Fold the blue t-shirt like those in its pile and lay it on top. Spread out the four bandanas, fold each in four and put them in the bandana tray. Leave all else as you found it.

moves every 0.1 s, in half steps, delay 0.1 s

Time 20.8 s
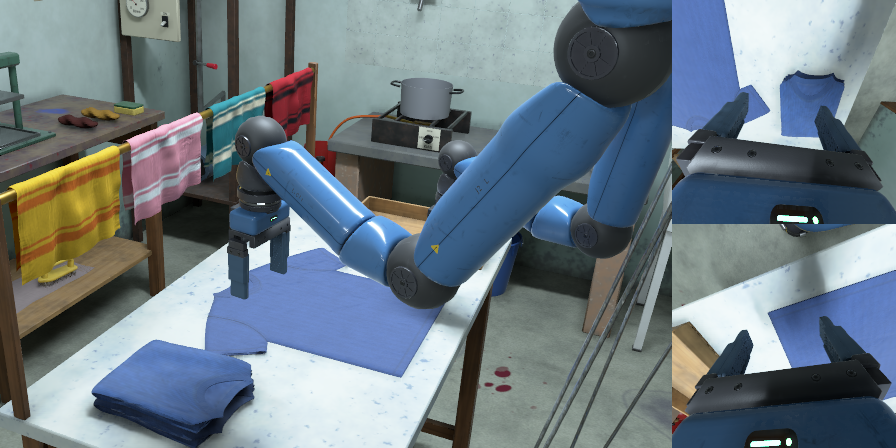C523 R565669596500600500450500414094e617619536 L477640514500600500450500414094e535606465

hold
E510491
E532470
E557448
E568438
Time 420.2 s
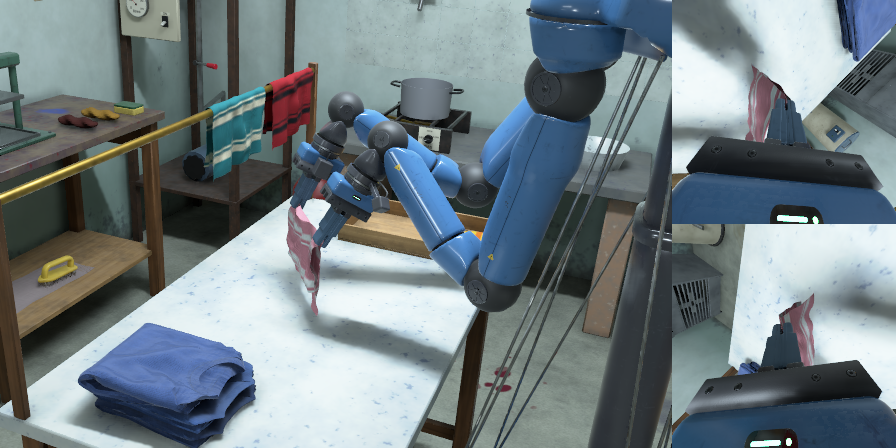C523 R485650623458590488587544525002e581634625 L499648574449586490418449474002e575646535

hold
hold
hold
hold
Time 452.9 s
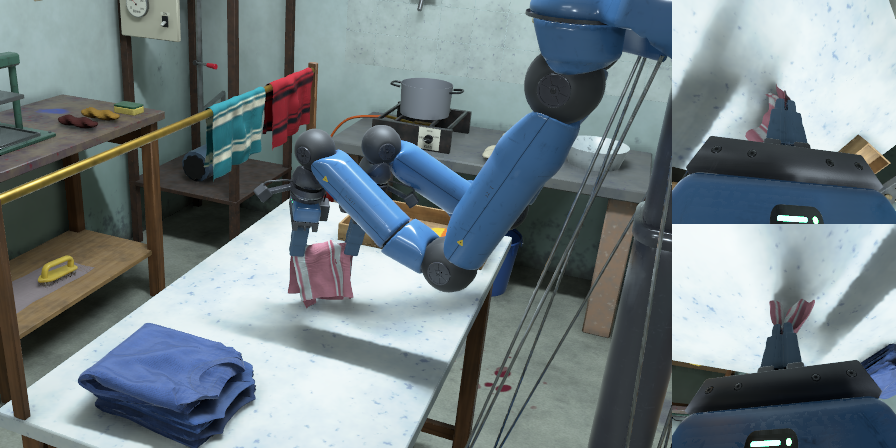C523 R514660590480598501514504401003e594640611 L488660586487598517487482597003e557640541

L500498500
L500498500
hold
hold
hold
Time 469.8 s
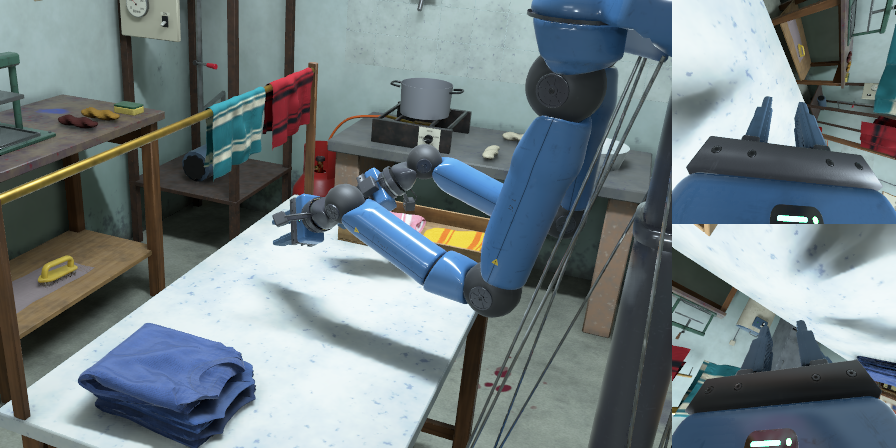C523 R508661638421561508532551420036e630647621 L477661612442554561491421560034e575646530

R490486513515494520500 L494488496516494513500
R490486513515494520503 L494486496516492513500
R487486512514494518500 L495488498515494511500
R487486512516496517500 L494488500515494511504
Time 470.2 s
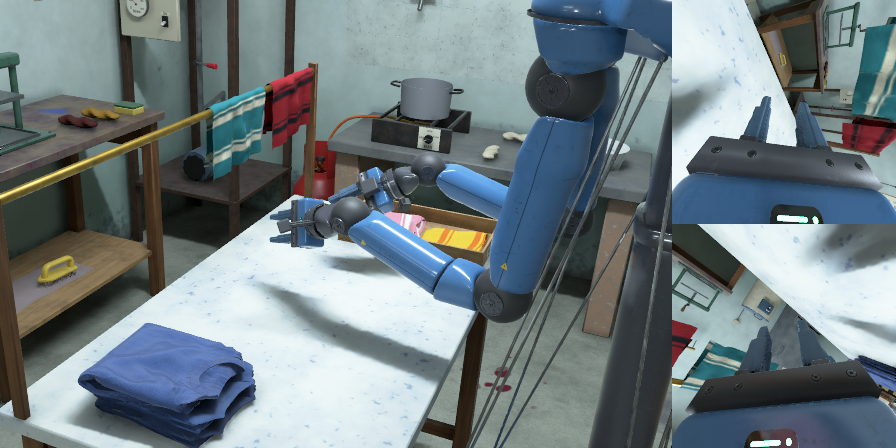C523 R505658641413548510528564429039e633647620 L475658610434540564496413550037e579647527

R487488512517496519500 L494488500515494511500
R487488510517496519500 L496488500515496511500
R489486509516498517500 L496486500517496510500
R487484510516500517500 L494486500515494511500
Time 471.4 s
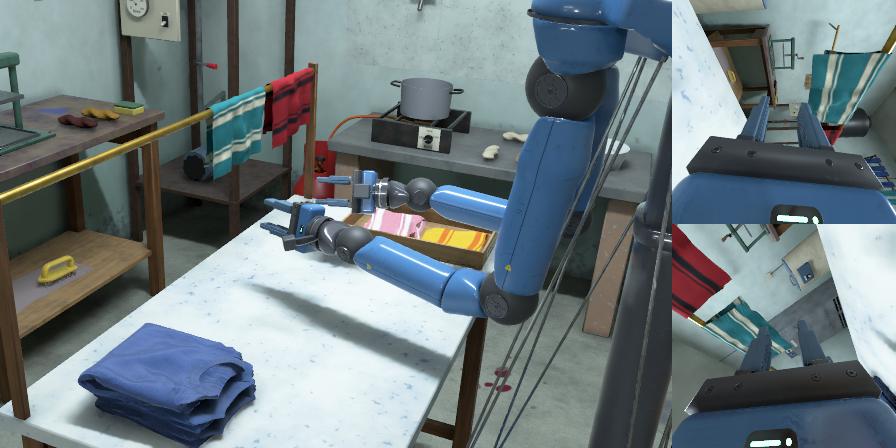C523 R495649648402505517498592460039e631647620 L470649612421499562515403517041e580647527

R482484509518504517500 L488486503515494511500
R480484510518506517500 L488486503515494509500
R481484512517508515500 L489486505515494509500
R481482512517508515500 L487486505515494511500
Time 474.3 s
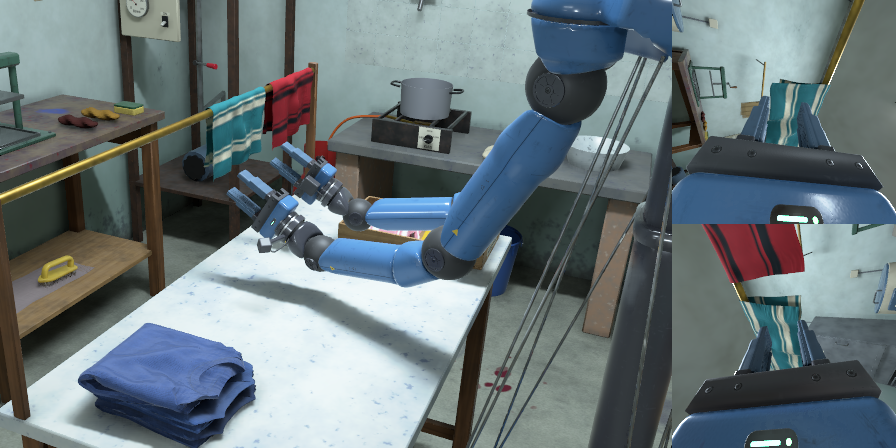C523 R471631662418448522450585513039e593640630 L452635618421449533547414480041e555637549

R475492513501492502500 L470492510
R473492509 L468492511
R474492506 L470492512
R484490502 L480490508
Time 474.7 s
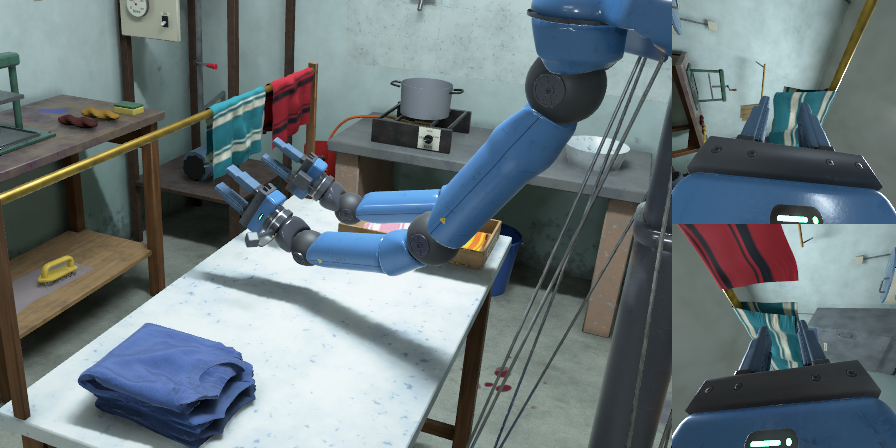C523 R466630664417447518448585511039e588637632 L446633620421449532547414481041e550633553

R492486501 L491486504
R497484499 L498486501
R502484499 L502486499
R502492499 L502490499
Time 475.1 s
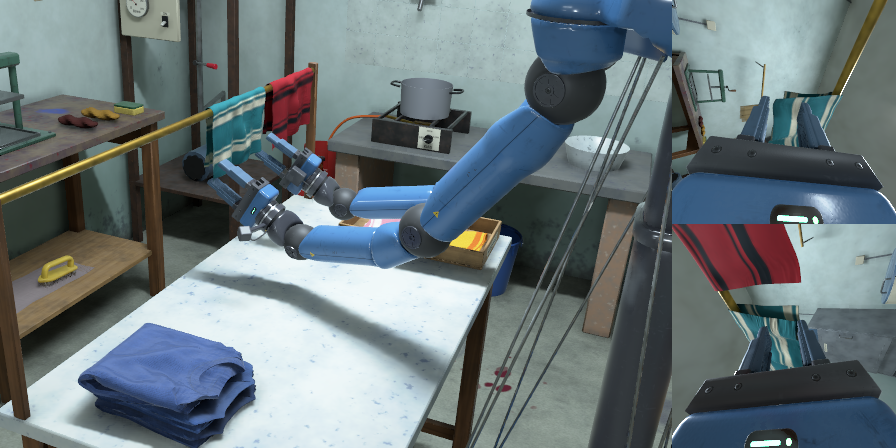C523 R463627665417447518448585511039e586636633 L443631621420449533547414481041e547631555

hold
hold
hold
hold
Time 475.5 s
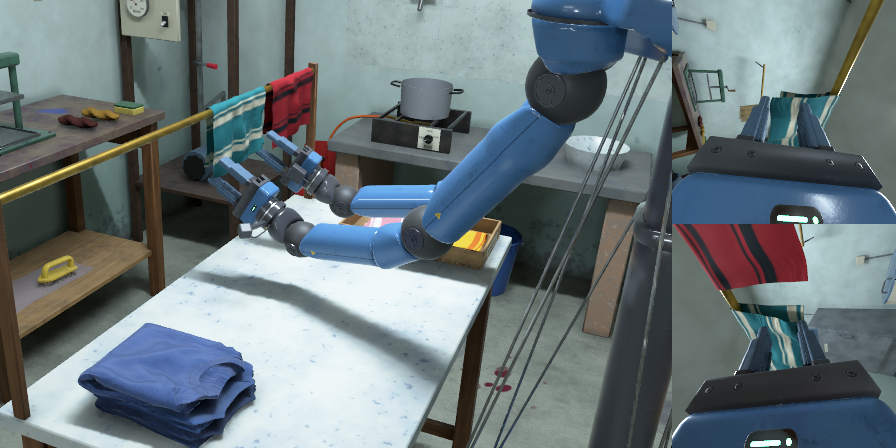C523 R464627664417447518448585511039e586636633 L443630621420449533547414481041e548631554

hold
R498498501500500500497 L498498501500500500495
R496498502500500500487 L494498502500500500485
R496498502 L494498502
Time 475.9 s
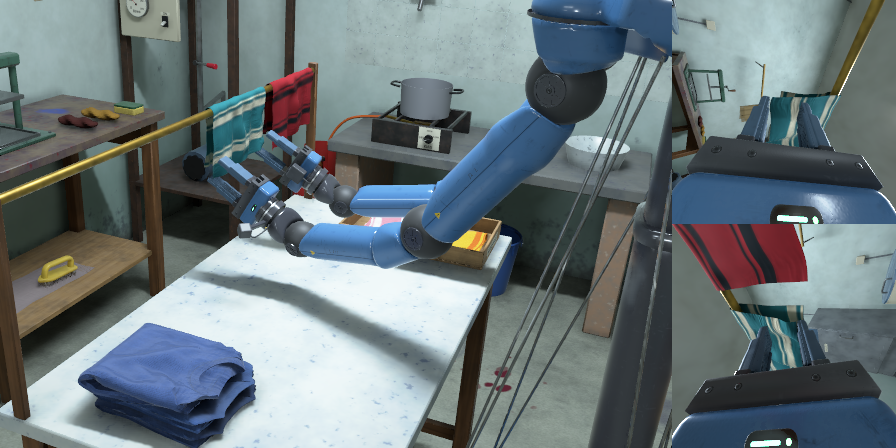C523 R463626665417447518448585511039e586636633 L443629621420449533547414481041e547631555

R496498502500500500477 L496500502500500500475
L498500501
R497500499500500500481 L498498501500500500492
R497502499 L498500501
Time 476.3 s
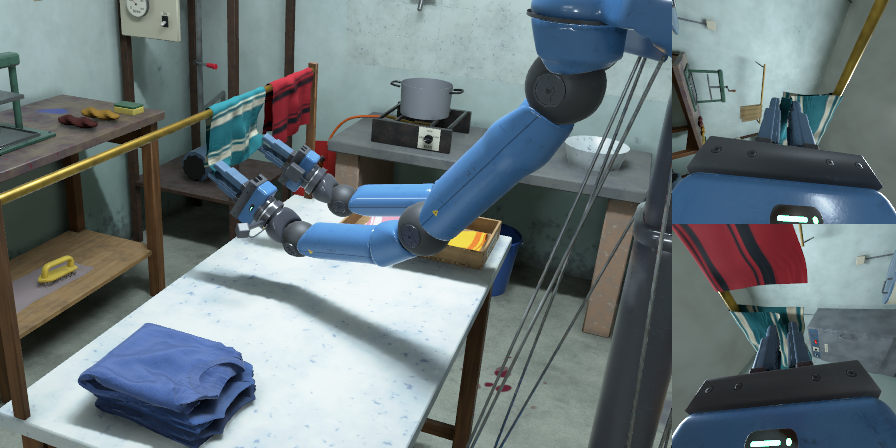C523 R462626665417447518448585511009e585636633 L442630622420449533547414481012e546630555

R498502501500500500495 L498502501500500500494
R498502501500500500493 L500504500500500500494
R500502500 L500504500500500500495
R500504500 L500502500
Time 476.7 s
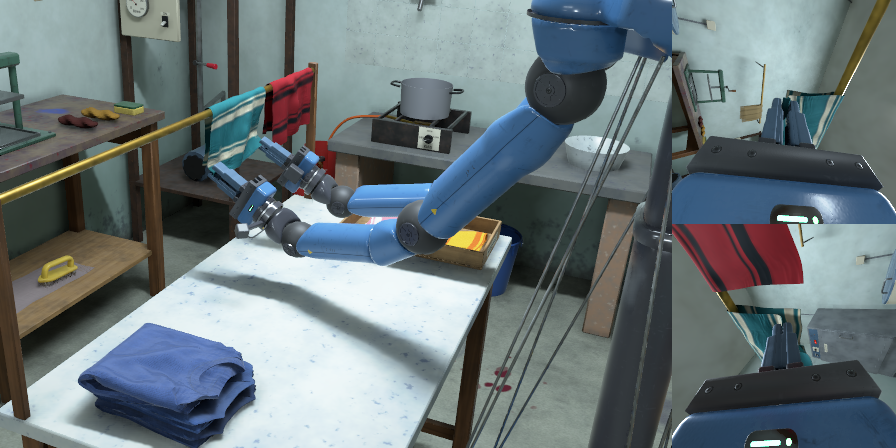C523 R462627665417447518448585511002e584635633 L442630622420449533547414481010e546630556

R500504500 L500502500
hold
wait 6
L501500497
hold
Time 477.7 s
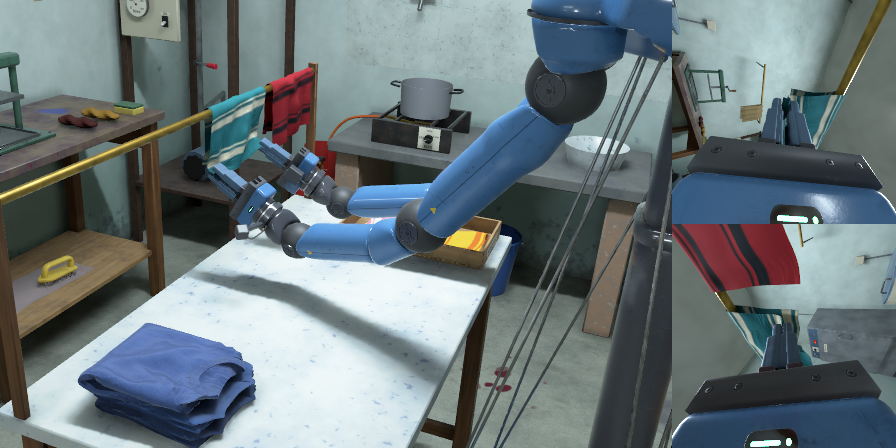C523 R462628665417447518448585511002e584635633 L442631622420449533547414481010e545629556

hold
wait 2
L504496498500500500510
L507492497500500500516
hold
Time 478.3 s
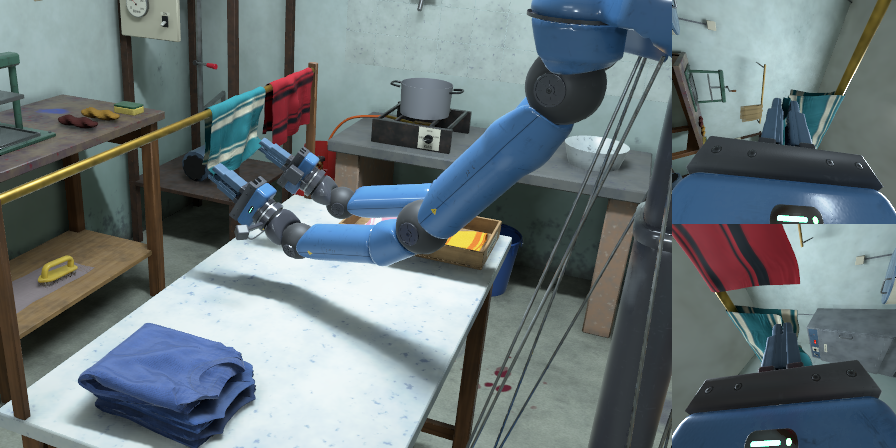C523 R462628665417447518448585511002e584635633 L442631621420449533547414481010e546630555

hold
L502500499
L502500499501500502510
L500502500
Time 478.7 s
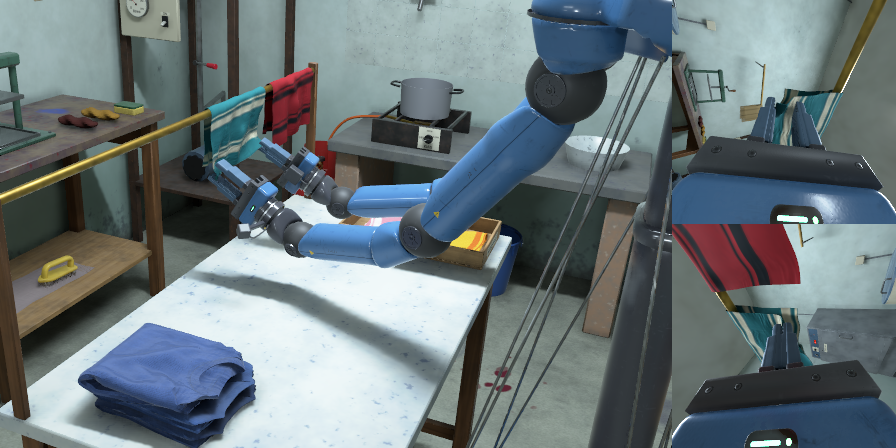C523 R462628665417447518448585511002e584635633 L443630621421449533547414481033e547631555

L500502500500500500504
L502504499
L502506499
L501506502
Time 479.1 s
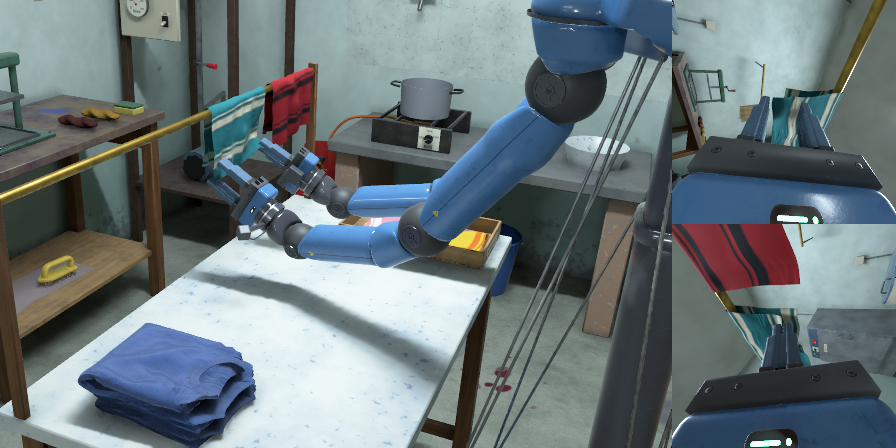C523 R462628665417447518448585511002e584635633 L443631621421449533548414481040e547631555

L498504501
L498502501
hold
hold
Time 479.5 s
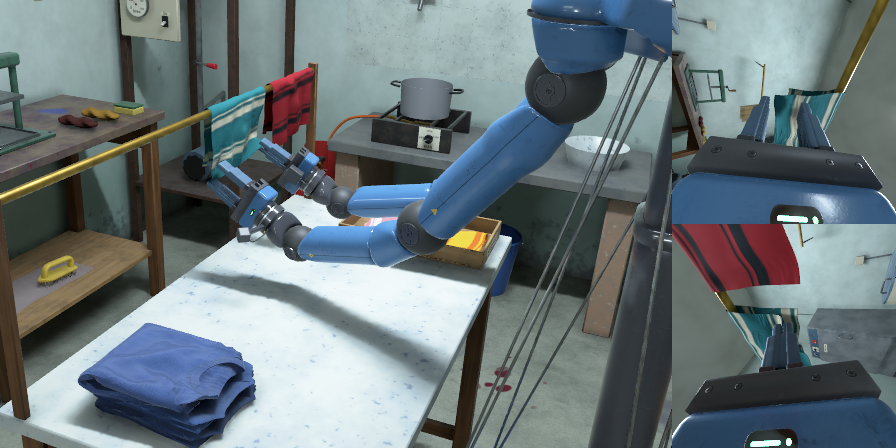C523 R462628665417447518448585511002e584635633 L443632621421449533548414480040e546630556

hold
hold
hold
hold
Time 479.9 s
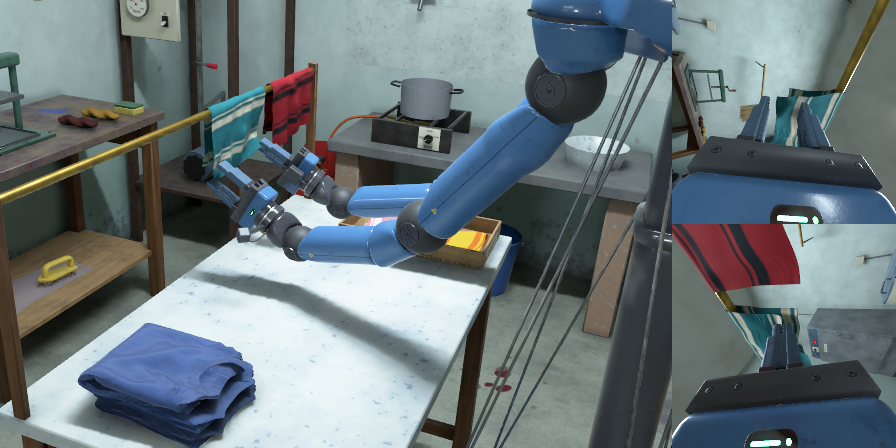C523 R462628665417447518448585511002e584635633 L443632621421449533548414481040e546630556

hold
hold
L497496499502500504500
L494492500502500506500
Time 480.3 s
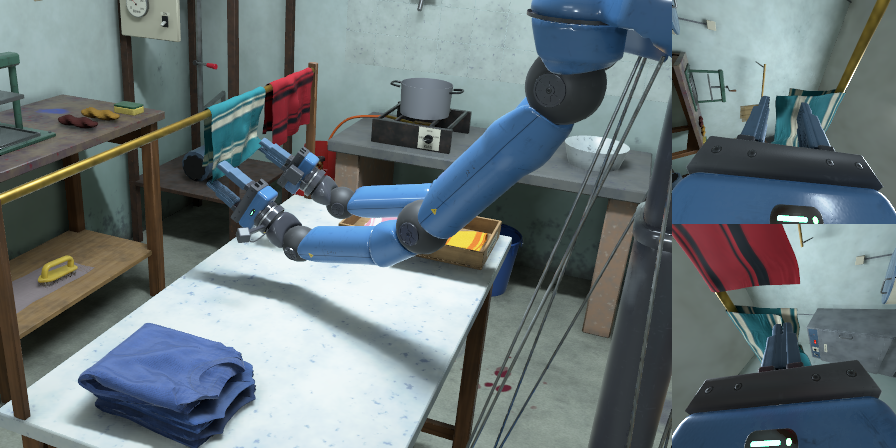C523 R462628665417447518448585511002e584635633 L443632621421449533548414481040e546630556

L494486500502500504500
L498482501501500502495
L502484499
L504486498500500500486
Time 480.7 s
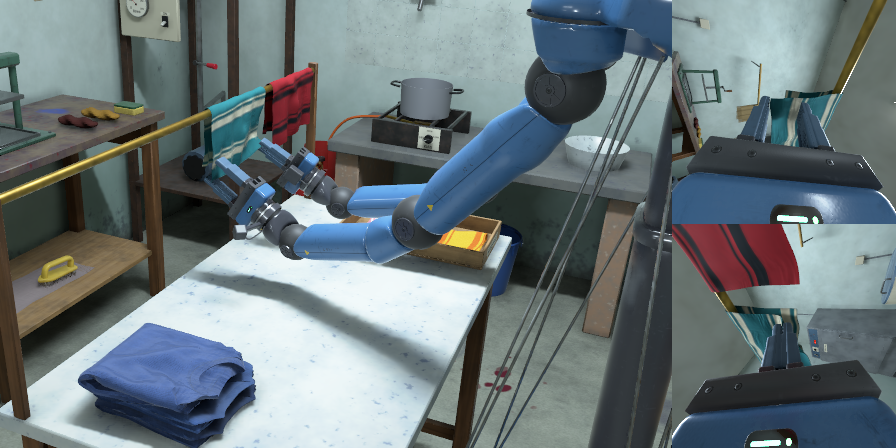C523 R462628665417447518448585511002e584635633 L442629621422446532550416480040e544628557

L502490499
L500496500500500500490
L500500500500500500490
L500502500500500500482
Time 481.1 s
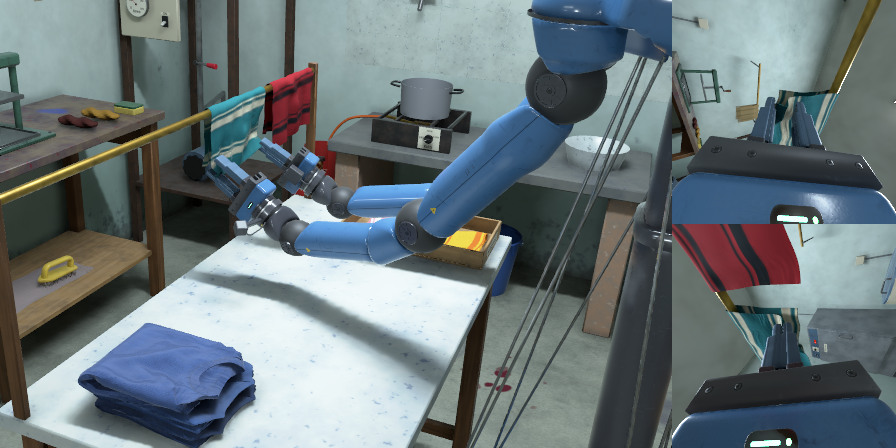C523 R462628665417447518448585511002e584635633 L442627621422446532550416480019e545629556

L500504500
L500504500500500500495
L500506500500500500495
L498506501
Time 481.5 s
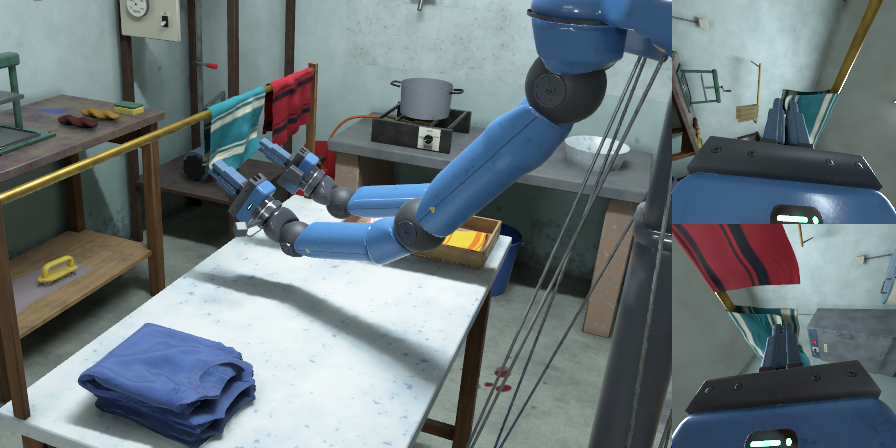C523 R462628665417447518448585511002e584635633 L442628621422446532550416480008e545629556

L500504500
hold
L502502499
hold
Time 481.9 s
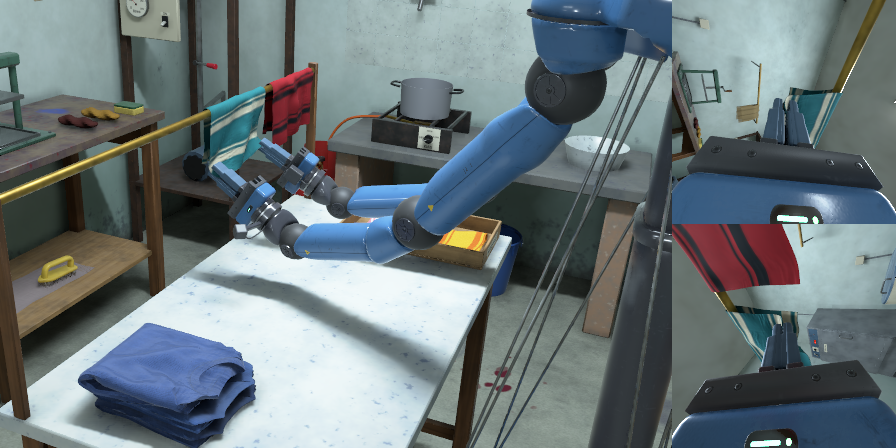C523 R462628665417447518448585511002e584635633 L442630621422446532550416480008e544628557

hold
hold
R507496497501500497500 L506496498500504500500
R515492494500500496500 L515492494500506500500
R522488491501500493500 L523486488497510499500
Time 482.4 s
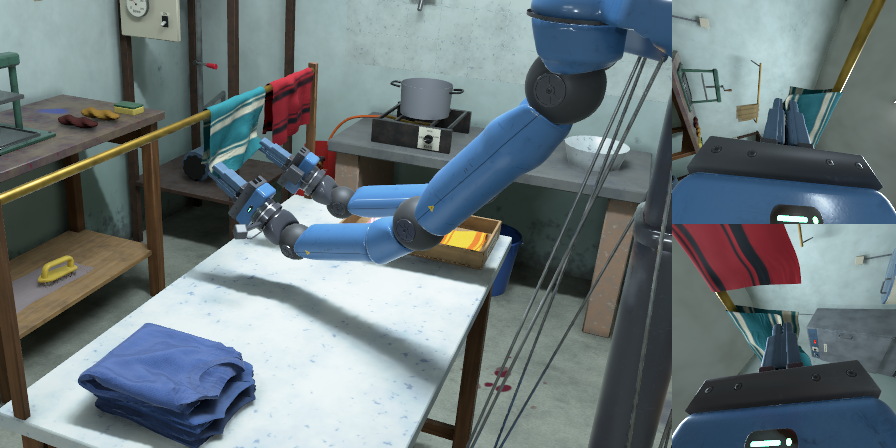C523 R462627665417448518449585511002e585636633 L442629621423446533550416479008e545629556

R529482486502500490500 L531482485494514496500
R536480483501502487500 L538480482491514493500
R542478481499502483500 L544478482490514491500
R544478482499502483500 L546478481487514490500
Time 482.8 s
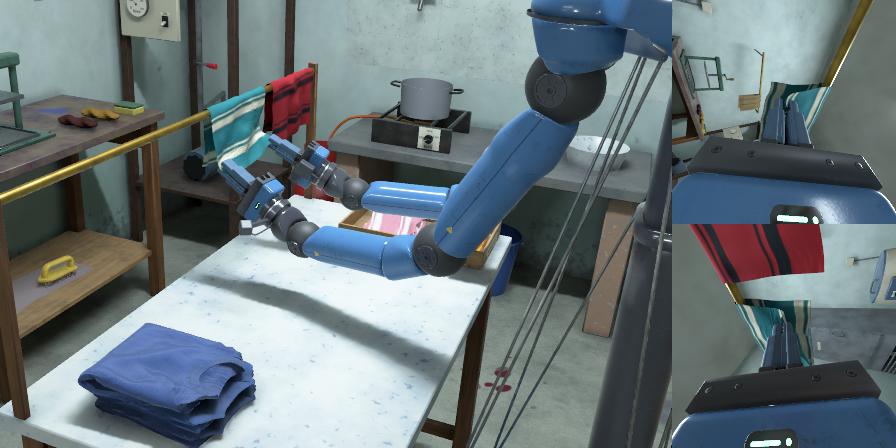C523 R469624661412456518458590512002e600642629 L450625618424451544544413479008e558640543

R544480482499504483500 L544478480485510489500
R542482481497504482500 L543478478484506487500
R542482481496504480500 L545480479485506485500
R543482482496506480500 L546482481485504485500
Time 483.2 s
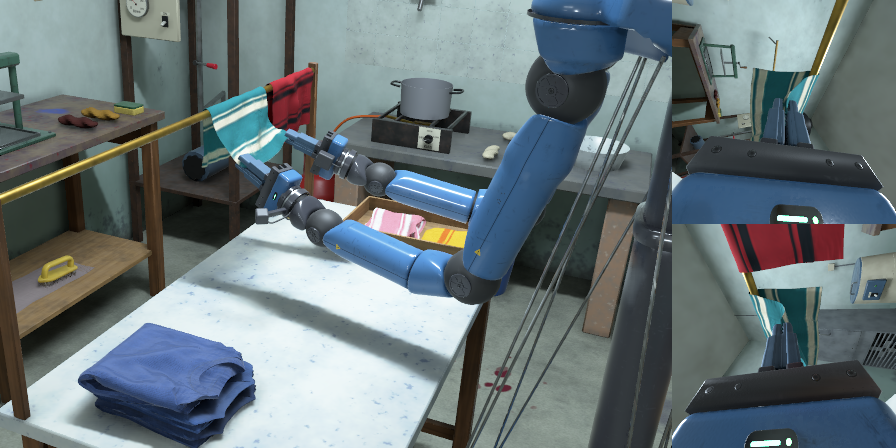C523 R478620658408468521469594512002e610645626 L458621614424463553535407486008e568644536

R544484480496506480500 L546482481484502483500
R543486478495506478500 L545484479484498483500
R544488480495506478500 L545486477486496482500
R545490477493506479500 L545486477487496479500
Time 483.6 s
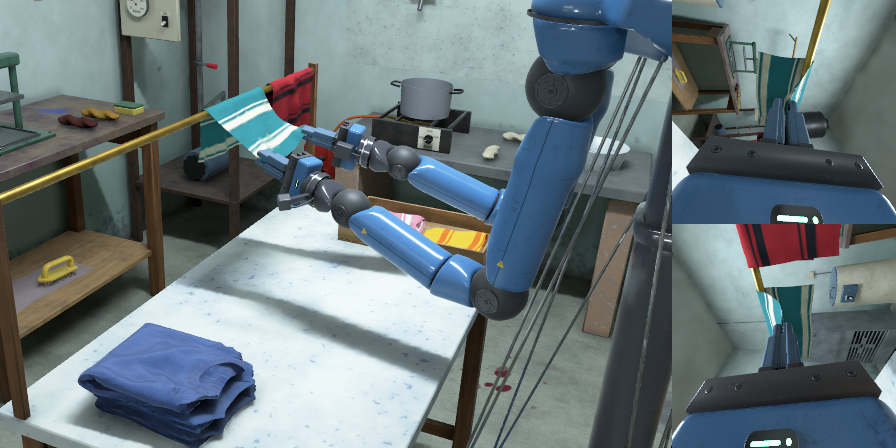C523 R488616653405484526486599510002e619647623 L469618609421480558522403497008e578647528

R545490477492506480500 L545486477487494479500
R542490476492506480500 L546488475487492479500
R542490476492506482500 L544488471489490479500
R543490474492506482500 L544488471492488480500
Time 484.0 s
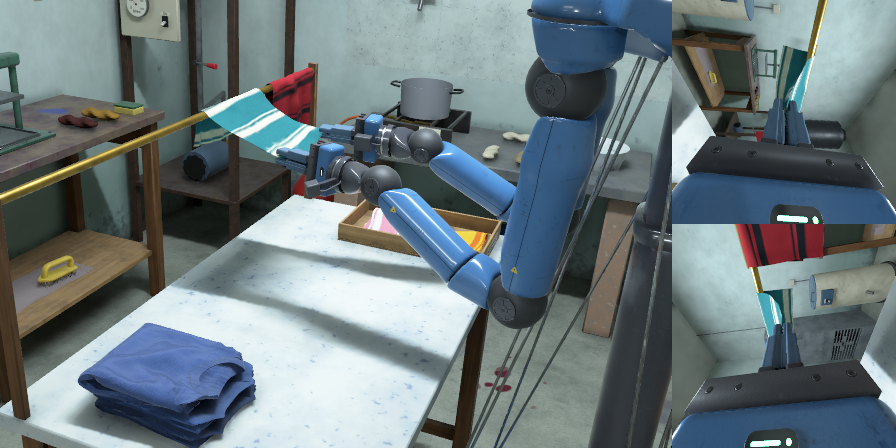C523 R498614648405501531502600504002e626647621 L479615604416499555506400508008e584647524

R545490473492506480500 L544490471493488479500
R545492473490506480500 L544490471495486476500
R542494472490506480500 L543492469495486476500
R539496473491504482500 L541494472498486479500
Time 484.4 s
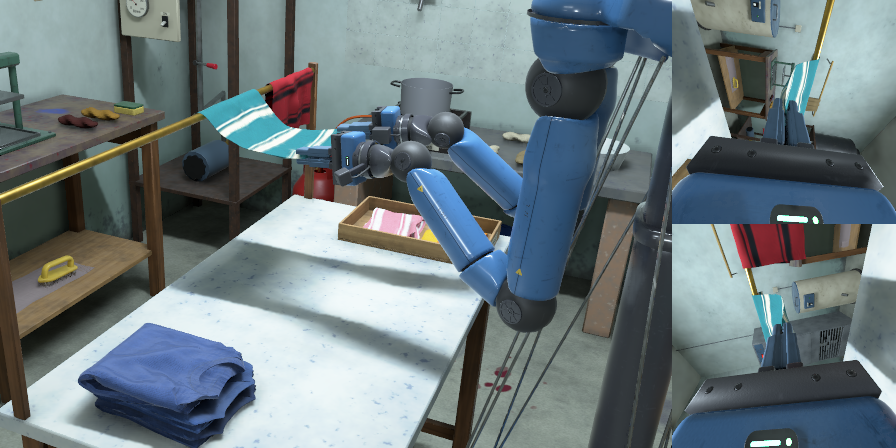C523 R508612642408516535516599497002e629647621 L489612597413517546488402513008e586647522

R534496477490504487500 L536496477499488483500
R525498483492504490500 L525496483499490487500
R517498489494502492500 L516498487500492489500
L508500494
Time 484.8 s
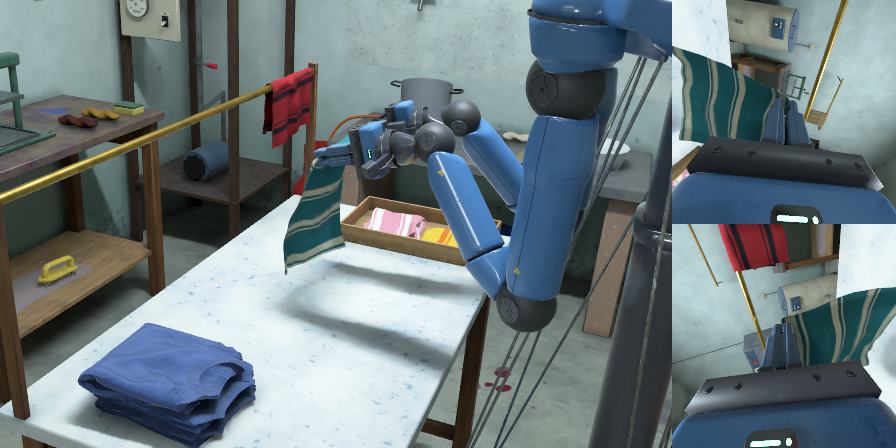C523 R516611637411528536526596489002e628647621 L497611591412529537474404512008e586647522

hold
R500500500
hold
L500498500
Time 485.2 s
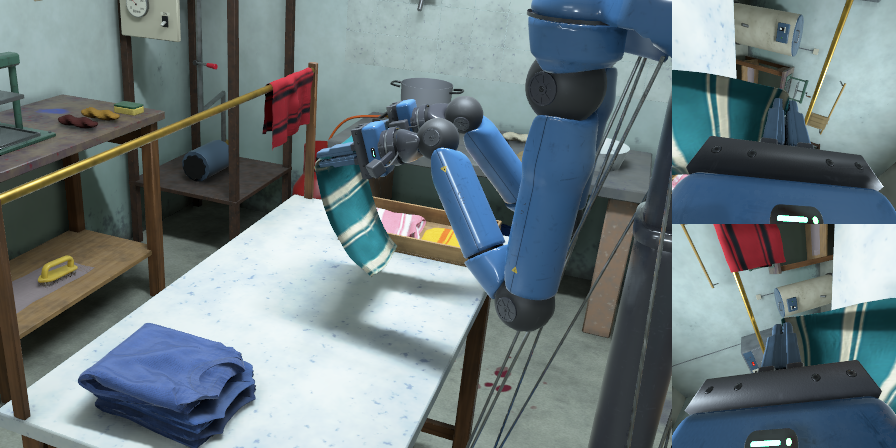C523 R517611636412531536528595488002e627647621 L498611590412531536471405512008e586647523

hold
hold
L499498503
hold
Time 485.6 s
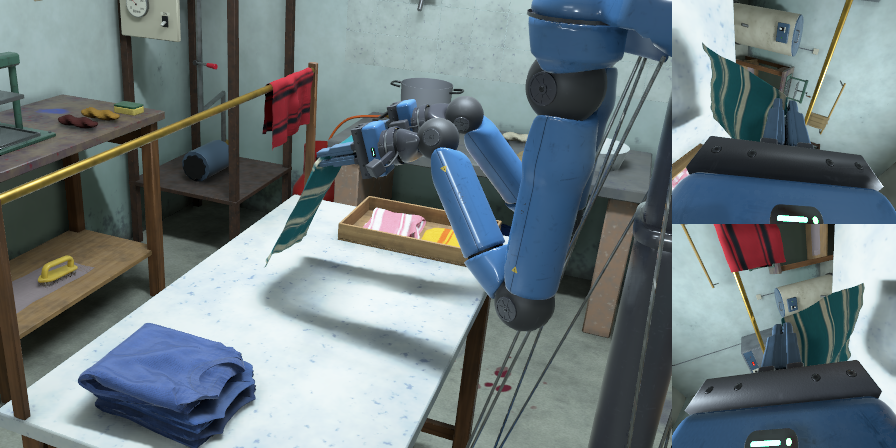C523 R517611636412531536528595488002e627647621 L498611590412531536471405512008e586647523

hold
hold
hold
hold
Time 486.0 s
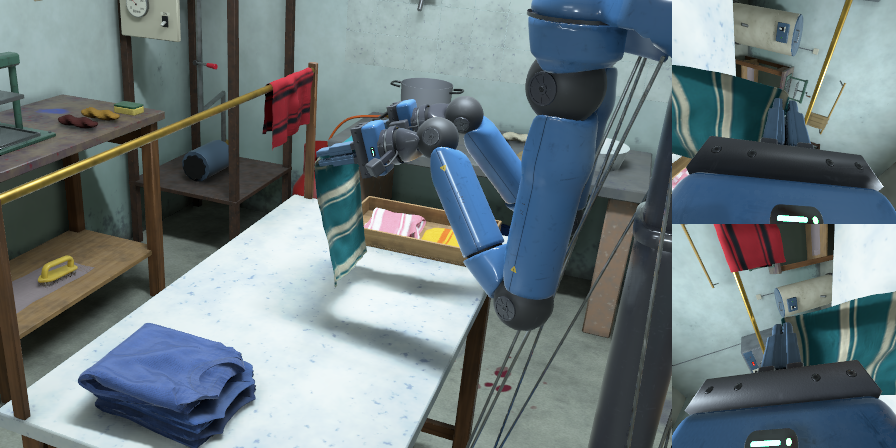C523 R517611636412531536528595488002e627647621 L498611591412531536471405512008e586647523

hold
hold
hold
hold
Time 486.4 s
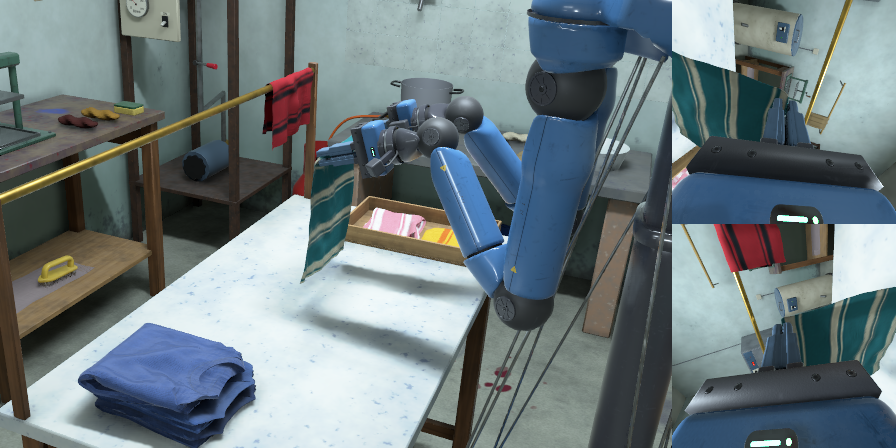C523 R517611636412531536528595488002e627647621 L498611591412531536471405512008e586647523

hold
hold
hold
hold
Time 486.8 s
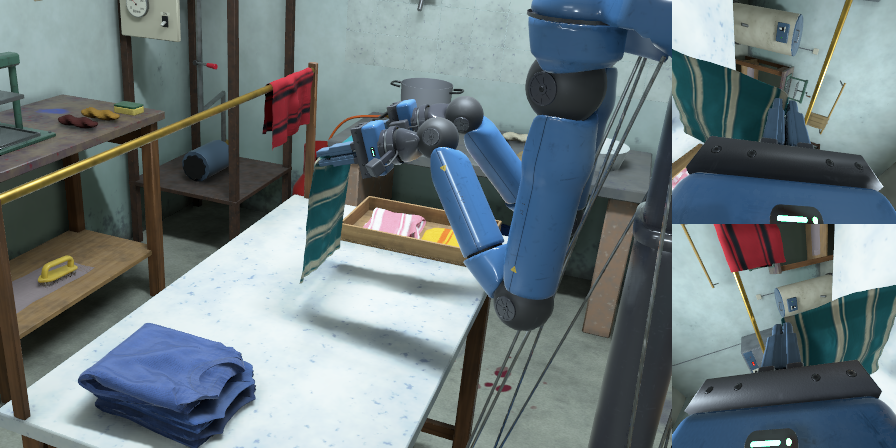C523 R517611636412531536528595488002e627647621 L498611591412531536471405512008e586647523

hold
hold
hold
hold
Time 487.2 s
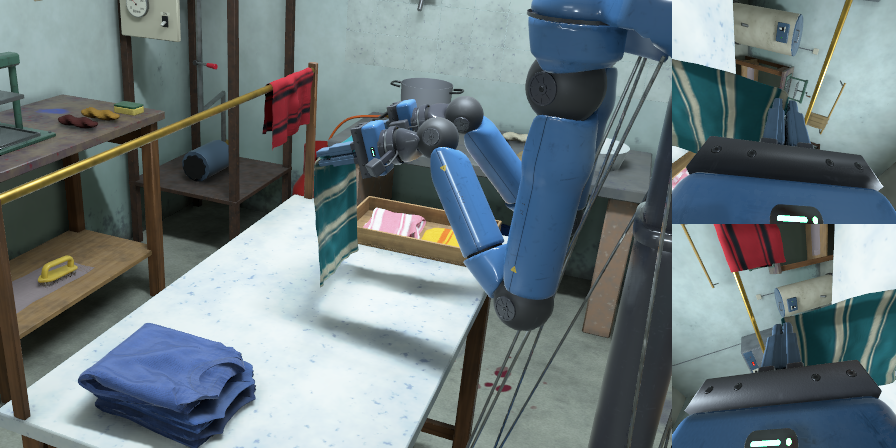C523 R517611636412531536528595488002e627647621 L498611591412531536471405512008e586647523

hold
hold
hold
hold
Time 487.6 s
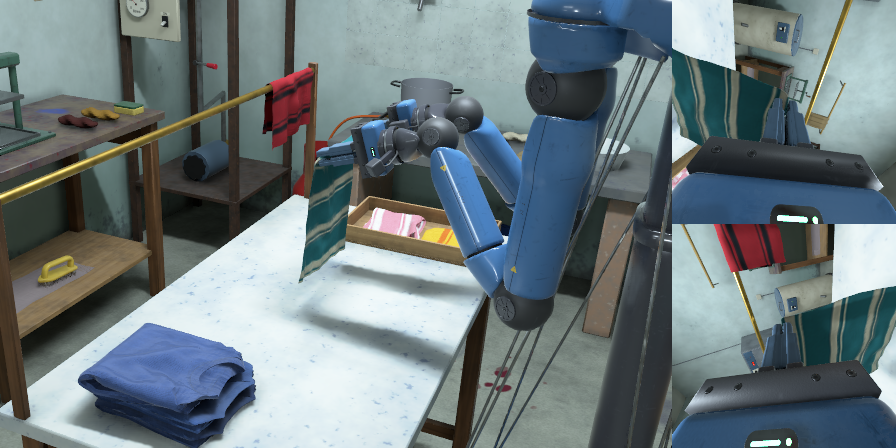C523 R517611636412531536528595488002e627647621 L498611591412531536471405512008e586647523

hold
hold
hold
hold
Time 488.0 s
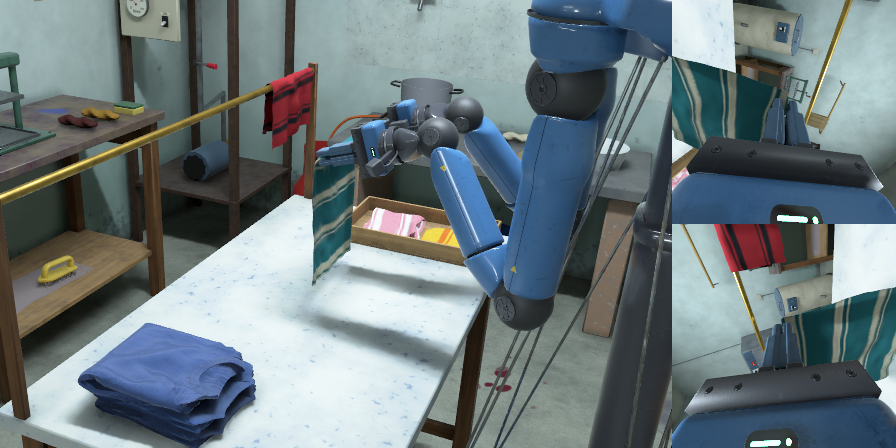C523 R517611636412531536528595488002e627647621 L498611591412531536471405512008e586647523

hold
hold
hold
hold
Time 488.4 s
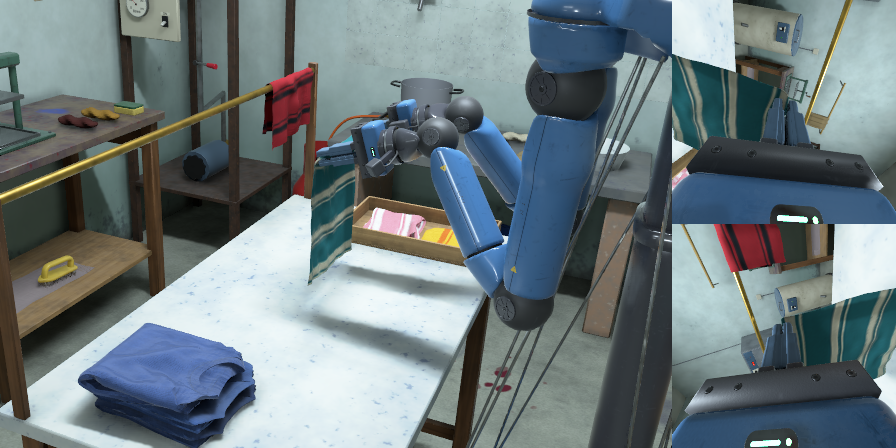C523 R517611636412531536528595488002e627647621 L498611591412531536471405512008e586647523

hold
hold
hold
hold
